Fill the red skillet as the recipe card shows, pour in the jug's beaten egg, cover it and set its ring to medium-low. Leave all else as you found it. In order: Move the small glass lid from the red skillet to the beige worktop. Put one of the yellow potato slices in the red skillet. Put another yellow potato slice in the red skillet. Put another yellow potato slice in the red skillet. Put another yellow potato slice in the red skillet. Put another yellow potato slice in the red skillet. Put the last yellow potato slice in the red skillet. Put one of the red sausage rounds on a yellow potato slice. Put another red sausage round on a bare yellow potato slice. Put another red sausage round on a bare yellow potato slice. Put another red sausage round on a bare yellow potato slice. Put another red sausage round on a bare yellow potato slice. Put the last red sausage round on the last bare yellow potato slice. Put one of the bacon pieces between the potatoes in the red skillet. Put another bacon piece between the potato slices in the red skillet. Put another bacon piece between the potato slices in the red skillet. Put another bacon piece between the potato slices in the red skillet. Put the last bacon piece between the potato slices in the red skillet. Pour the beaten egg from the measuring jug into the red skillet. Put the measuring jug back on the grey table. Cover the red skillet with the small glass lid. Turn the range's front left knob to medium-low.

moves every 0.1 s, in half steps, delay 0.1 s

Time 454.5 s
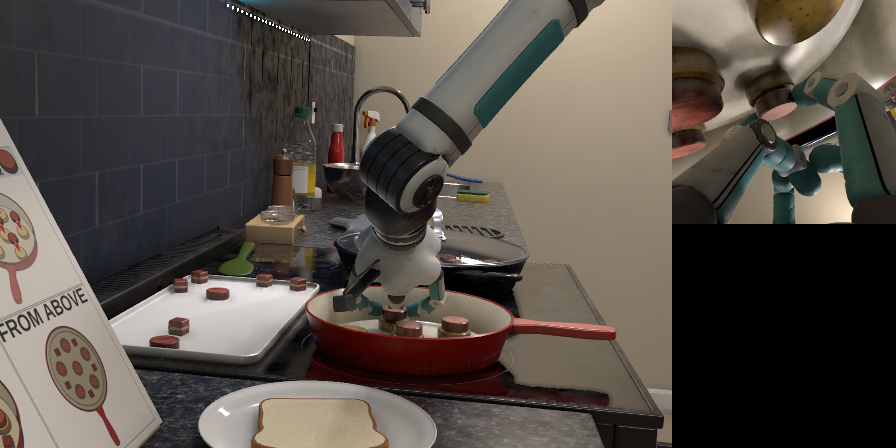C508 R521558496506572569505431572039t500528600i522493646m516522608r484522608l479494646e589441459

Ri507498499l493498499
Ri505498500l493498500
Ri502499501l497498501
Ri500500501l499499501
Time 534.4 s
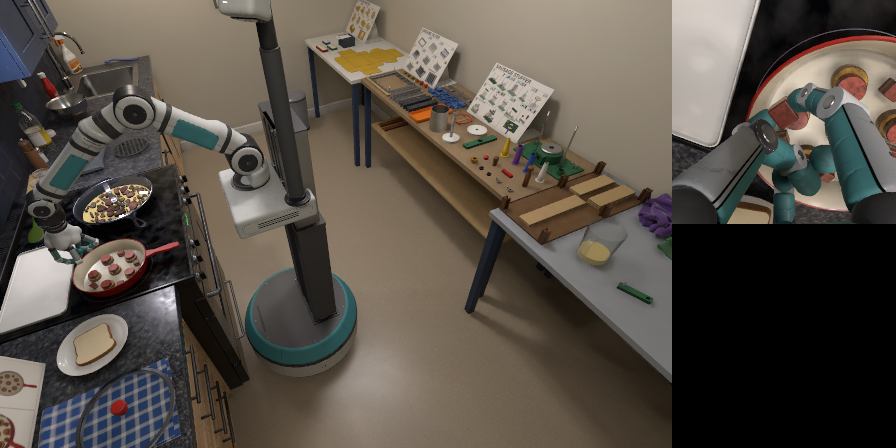C544 R265723457485599502597515482039t500528600i516497648m516522608r484522608l487495646e352606493

R514522515
hold
hold
R503500501
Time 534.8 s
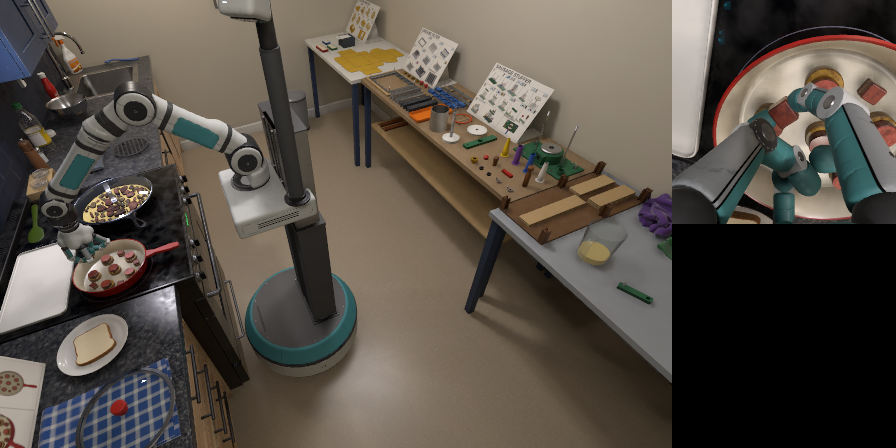C544 R267727460487599502597513481039t500528600i516497648m516522608r484522608l487495646e352606494

R500518500
R500536500503500501500
R501542502
R503536501
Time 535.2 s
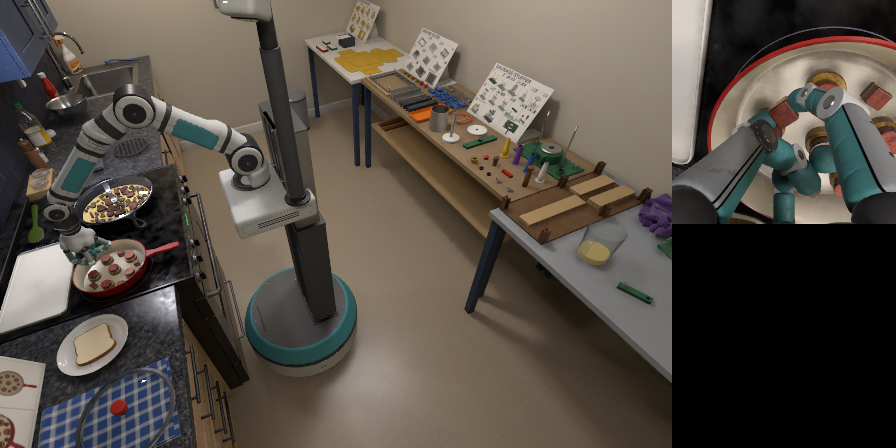C544 R267732460487599504597514481039t500528600i516497648m516522608r484522608l487495646e349610492

R501528502
R501522502498500501500
hold
R502500504
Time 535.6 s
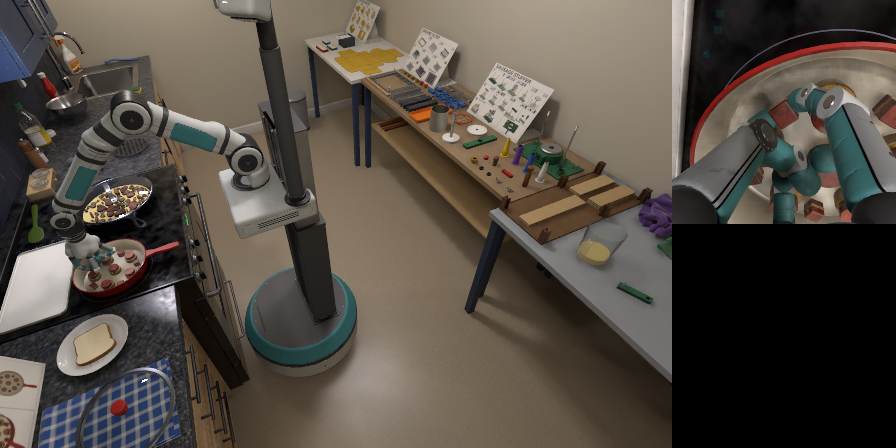C544 R267739459486599503597514481039t500528600i516497648m516522608r484522608l487495646e347612491

hold
hold
R501498502i505498500l493498500
Ri507498500
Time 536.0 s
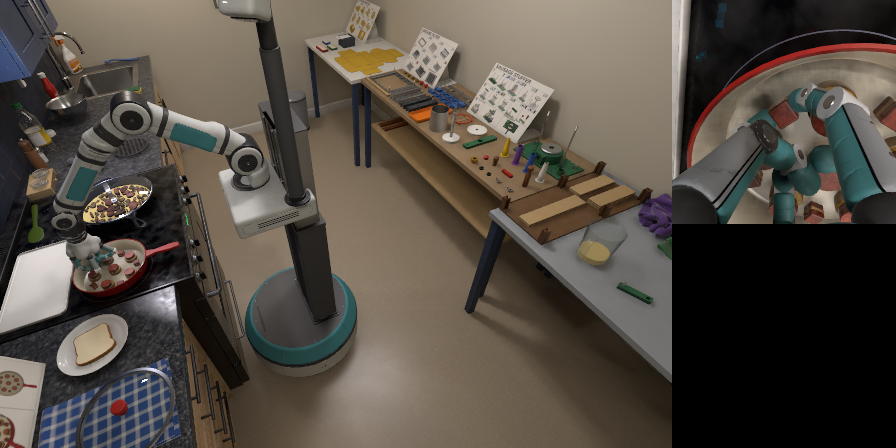C544 R267739460486599503597514481039t500528600i516497648m516522608r484522608l487495646e347612491

Ri507498500l493498500
Rl492497500
Ri500500501l497499500
Ri498501500l499500500
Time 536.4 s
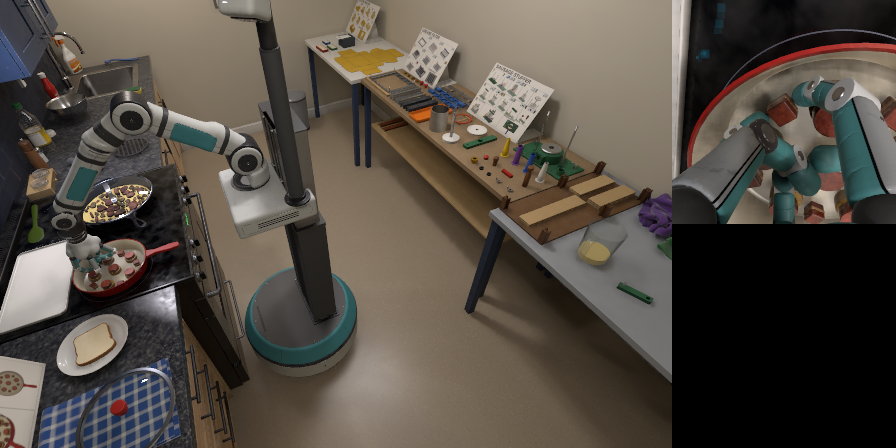C544 R267739460486599503597514481039t500528600i523495648m516522608r484522608l479493645e347612491

Ri497501500l501500500
hold
Ri500499499l501500501
hold
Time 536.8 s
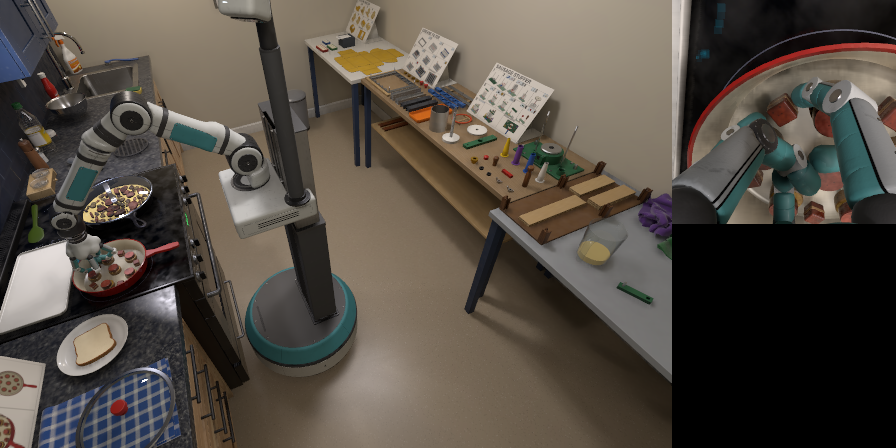C544 R267739460486599503597514481039t500528600i520495648m516522608r484522608l478492646e347612491

Ri501498499l501501501
hold
R501494502
R503466501
R506432499
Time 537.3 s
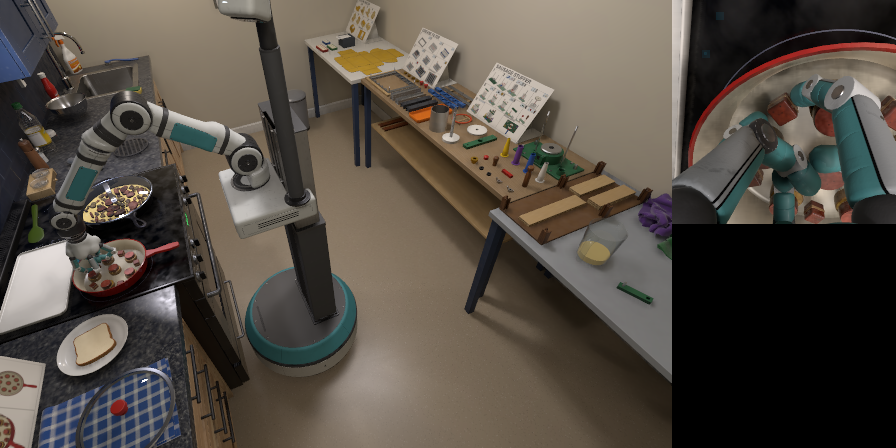C544 R267736459486599503597514481039t500528600i521493647m516522608r484522608l479493647e349610492

R517404489498498501500
R532394475497494499500
R553402454495492498500
R572420438494490496500
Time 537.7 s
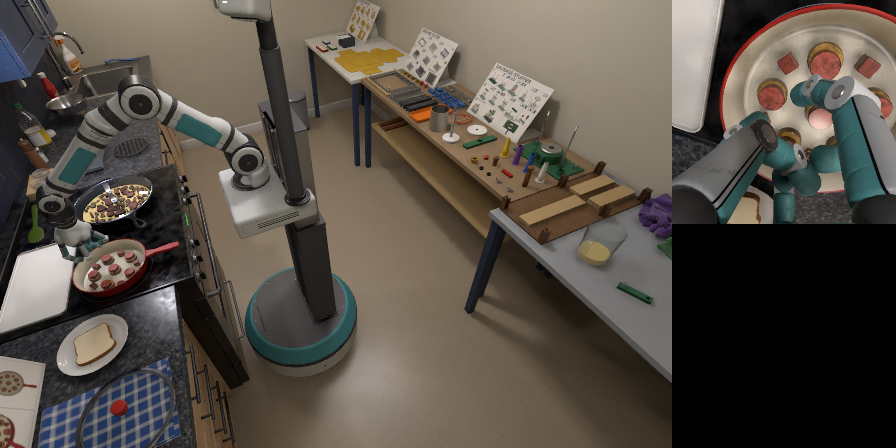C544 R274715453486599500598514484039t500528600i521493647m516522608r484522608l479493647e360600494

R585438427493486495500
R589452423491486495500
R592458419490486494500
R592460419490484494500
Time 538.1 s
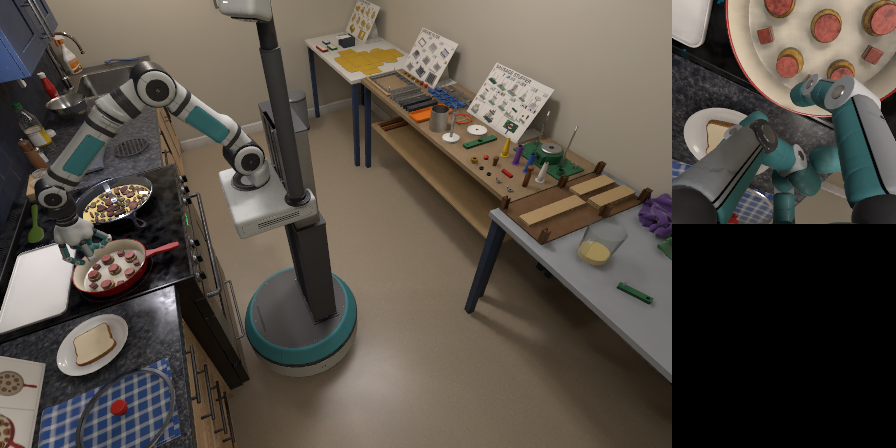C544 R291704438488599494599511492039t500528600i521493647m516522608r484522608l479493647e370594494

R593462421492484493500
R593460421491484491500
R598462423490484489500
R604468429492484488500
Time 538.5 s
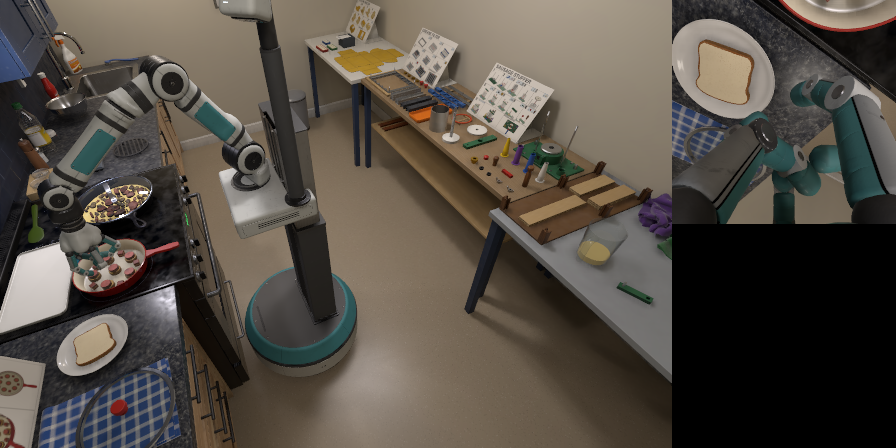C544 R315694417496599486600505505039t500528600i521493647m516522608r484522608l479493647e382589492

R609474440493482490500
R615480448493482490500
R623486460494482487500
R626494470496482487500
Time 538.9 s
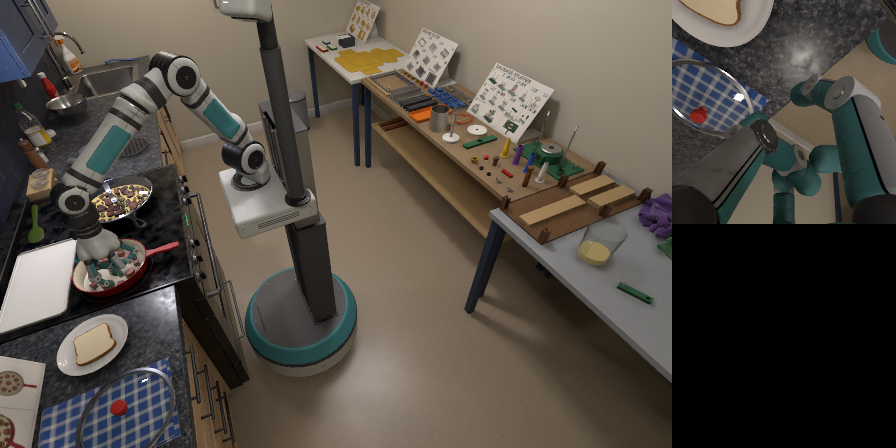C544 R341690405506598482598498519039t500528600i521493647m516522608r484522608l479493647e390587493

R625496474496482487500
R626498476496482487500
R628500480497482486500
R629500482499484485500
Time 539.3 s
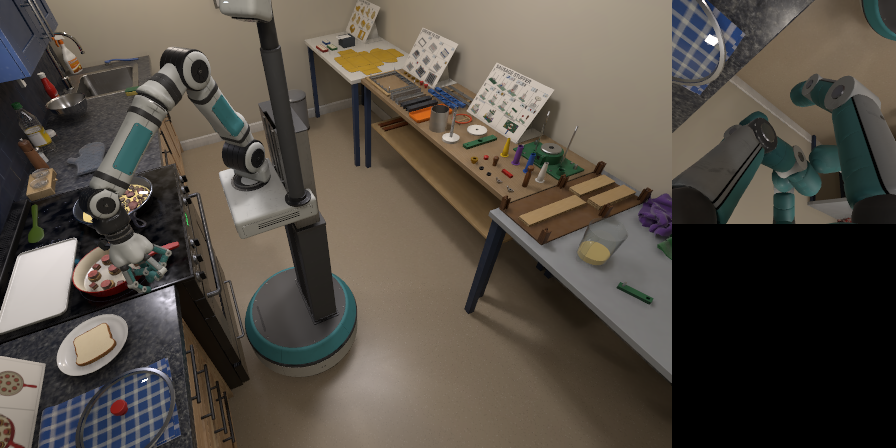C544 R369690399517597481594490532039t500528600i521493647m516522608r484522608l479493647e397585495

R630500488500484487500
R628500498500482487500
R627498509503482488500
R628498520503484488500
